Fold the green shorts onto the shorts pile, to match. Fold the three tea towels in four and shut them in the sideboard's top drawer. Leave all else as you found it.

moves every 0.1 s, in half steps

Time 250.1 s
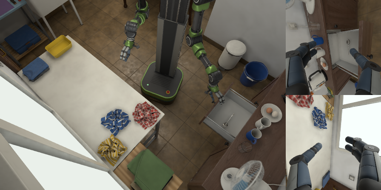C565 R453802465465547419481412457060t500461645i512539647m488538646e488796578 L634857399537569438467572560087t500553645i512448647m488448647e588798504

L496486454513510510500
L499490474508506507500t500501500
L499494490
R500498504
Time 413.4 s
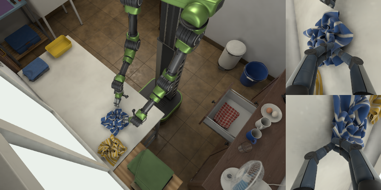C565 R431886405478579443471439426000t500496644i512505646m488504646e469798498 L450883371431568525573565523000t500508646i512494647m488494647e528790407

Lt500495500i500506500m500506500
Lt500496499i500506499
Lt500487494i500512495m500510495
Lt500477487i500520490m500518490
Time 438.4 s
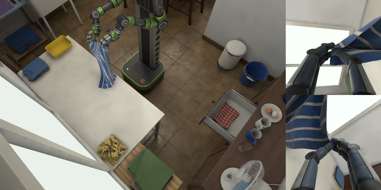C565 R377817523471501404454412513000t500496645i512502647m488503647e447795639 L414783482426509434506600507000t500506646i512496648m488498646e524797552

R473420519509508528500 L507488500495506504500
R477418517509508528500 L507486500495506504500
R481418512509508528500 L507486500497506505500
R485418510511510529500 L506488501497508505500
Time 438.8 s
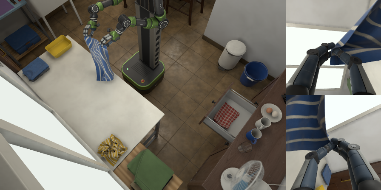C565 R372803526466501406470405510000t500496645i512502647m488503647e448794639 L414781482423506437504600504000t500506646i512496648m488498646e525797553

R487416506511510529500 L508488502495508504500
R488416505510508527500 L508488502495508504500
R490416501510508527500 L509488501495506504500
R493420500508508526500 L507488500495506504500
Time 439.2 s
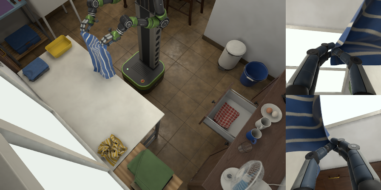C565 R370790527462501408486401505000t500496645i512502647m488503647e446795639 L415779482420503440502600502000t500506646i512496648m488498646e526796555

R494426499508508523500 L507488500495506504500
R496440500507506520500
R498454499505504515500 L504492500
R500472500 L502496501499502502500
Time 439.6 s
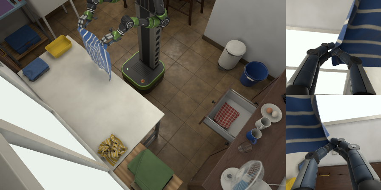C565 R369779526458500409498400501000t500496645i512502647m488503647e442796638 L416777482419500442500600500000t500506646i512496648m488498646e527796557

hold
hold
hold
hold
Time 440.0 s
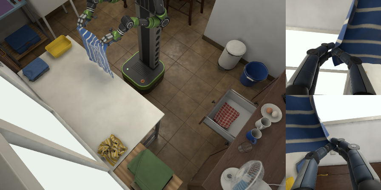C565 R369777526458500409499400500000t500496645i512502647m488503647e442796637 L416777482418500443500600500000t500506646i512496648m488498646e527796557

hold
hold
hold
hold
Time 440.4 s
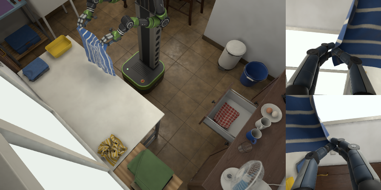C565 R369777526458500409499400500000t500496645i512502647m488503647e442796637 L416777482418500443500600500000t500506646i512496648m488498646e527796557

hold
hold
hold
hold
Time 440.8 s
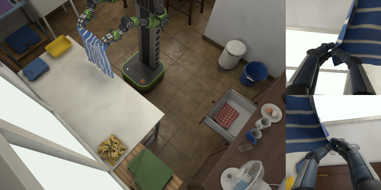C565 R369777526458500409499400500000t500496645i512502647m488503647e442796637 L416777482418500443500600500000t500506646i512496648m488498646e527796557

hold
hold
hold
hold
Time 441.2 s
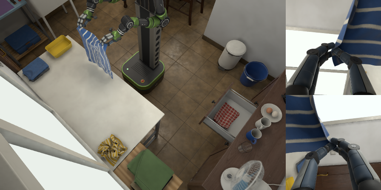C565 R369777526458500409499400500000t500496645i512502647m488503647e442796637 L416777482418500443500600500000t500506646i512496648m488498646e527796557

hold
hold
hold
hold
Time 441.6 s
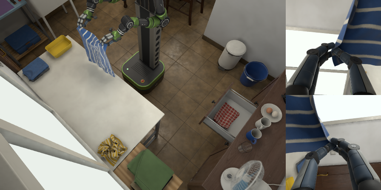C565 R369777526458500409499400500000t500496645i512502647m488503647e442796637 L416777482418500443500600500000t500506646i512496648m488498646e527796557

hold
hold
hold
hold
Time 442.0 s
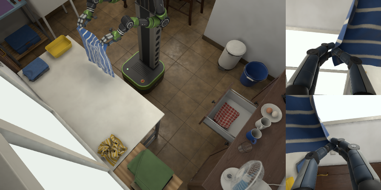C565 R369777526458500409499400500000t500496645i512502647m488503647e442796637 L416777482418500443500600500000t500506646i512496648m488498646e527796557

hold
hold
hold
hold
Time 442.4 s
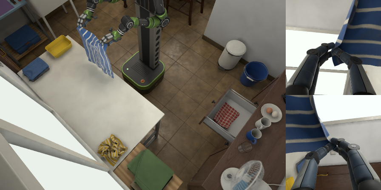C565 R369777526458500409499400500000t500496645i512502647m488503647e442796637 L416777482418500443500600500000t500506646i512496648m488498646e527796557

hold
hold
hold
hold
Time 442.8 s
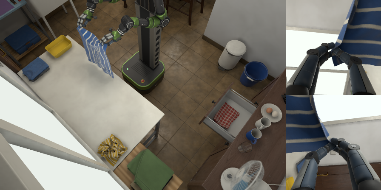C565 R369777526458500409499400500000t500496645i512502647m488503647e442796637 L416777482418500443500600500000t500506646i512496648m488498646e527796557

hold
hold
hold
hold
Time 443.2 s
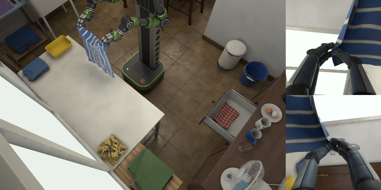C565 R369777526458500409499400500000t500496645i512502647m488503647e442796637 L416777482418500443500600500000t500506646i512496648m488498646e527796557

hold
hold
hold
hold
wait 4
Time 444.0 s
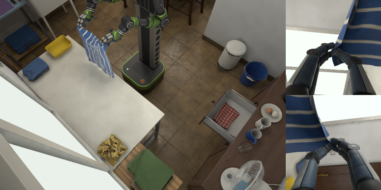C565 R369777526458500409499400500000t500496645i512502647m488503647e442796637 L416777482418500443500600500000t500506646i512496648m488498646e527796557

hold
B499500500
B490500500
B476501500
B461501500
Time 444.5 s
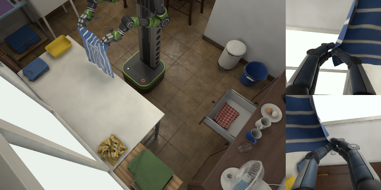C565 R370778528458501409499400500000t500496645i512502647m488503647e445796641 L418778483418500443500600500000t500506646i512496648m488498646e530796560

B453501499
B454501499
B464501500
B480501500
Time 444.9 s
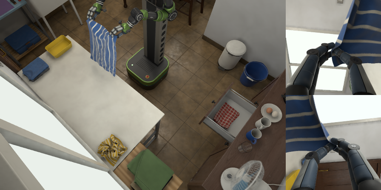C565 R387776545458499409500400501000t500496645i512502647m488503647e458796654 L434776501418499443499600499000t500506646i512496648m488498646e544796574

hold
hold
hold
hold
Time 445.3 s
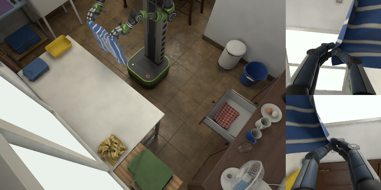C565 R384778542457501409499400500000t500496645i512502647m488503647e458796654 L431778497418500443500600500000t500506646i512496648m488498646e543796574

hold
hold
hold
hold
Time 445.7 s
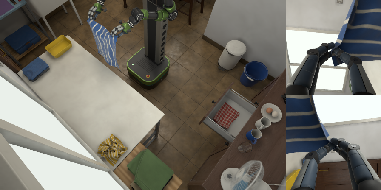C565 R387777545458500409499400501000t500496645i512502647m488503647e459796655 L434777500418499443499600499000t500506646i512496648m488498646e545796574

hold
hold
hold
hold
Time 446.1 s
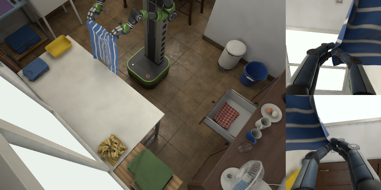C565 R385777543458500409499400500000t500496645i512502647m488503647e459796655 L432777499418500443500600500000t500506646i512496648m488498646e544796574

hold
hold
hold
R502512501504500498500 L502512501502500497500
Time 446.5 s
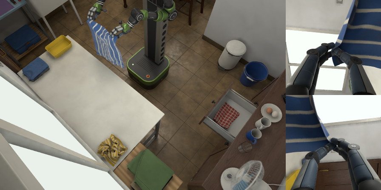C565 R386777544458500409499400500000t500496645i512502647m488503647e459796655 L433777500418499443500600500000t500506646i512496648m488498646e544796574

R501526503509500496500 L501526503505500491500
R504546505517500494500 L503546506511500485500
R505560507524500491500 L505560507514500480500
R507574508528500488500 L507574508517500475500
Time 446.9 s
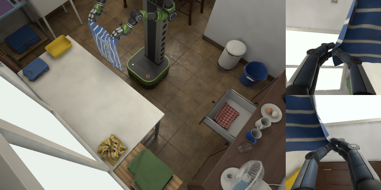C565 R386784544458509410496400492000t500497645i512502647m488503647e459796655 L433784500418508443506600505000t500506646i512496648m488498646e544796574

R505584507531500486500 L507586508520500470500
R503592506534500485500 L505592507522500469500
R502594504534500485500 L502596504522500469500
R502596501534500485500 L502596501522500469500
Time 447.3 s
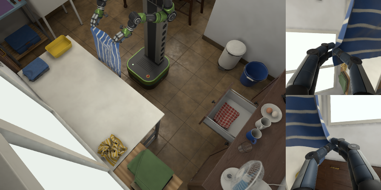C565 R387799545459528413488404474000t500497645i512502647m488503647e457797653 L434799501421528445523596516000t500506646i512496648m488498646e542797572

R500598500534500485500 L500598500521500468500
R498600499534500485500 L500598500520500470500
R497600498531500486500 L497600498520500470500
R496600495531500486500 L496600495520500473500
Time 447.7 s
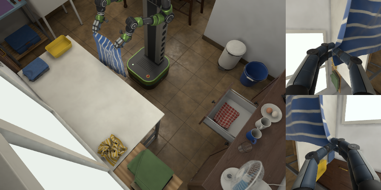C565 R386817545463548420480412457000t500497645i512502647m488503647e453798649 L434816501428548450539588527000t500506646i512496648m488498646e537798569

R493600492531500486500 L493600492520500473500
R493602489531500486500 L490602490520500473500
R489602487531500486500 L488604489519500472500
R489598487529500486500 L486598488518500473500
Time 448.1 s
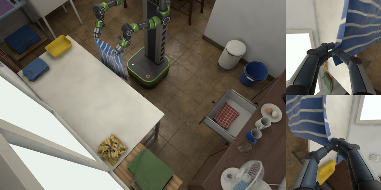C565 R385834543467564430473423442000t500497644i512502647m488503647e448799642 L432834499437564456552577537000t500505646i512496648m488498647e529799564

R487590486526500487500 L489588487517500475500
R490572490522500490500 L490572490514500480500
R493554492518500492500 L493554492511500485500
R498532496 L496532495
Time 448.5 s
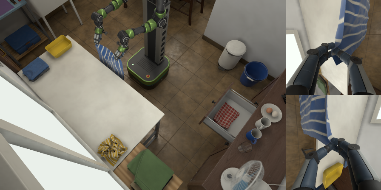C565 R383848541472575440468434432000t500497644i512503647m488504648e442799634 L430848497446575462561566543000t500505646i512496648m488498647e522799559

L500514500503500495500
hold
hold
hold
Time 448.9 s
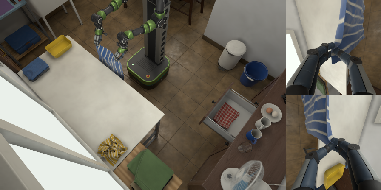C565 R383850541472576442468435431000t500497644i512503647m488504648e441799633 L430850497447577463563564544000t500505646i512496648m488498647e520799558

hold
hold
hold
hold
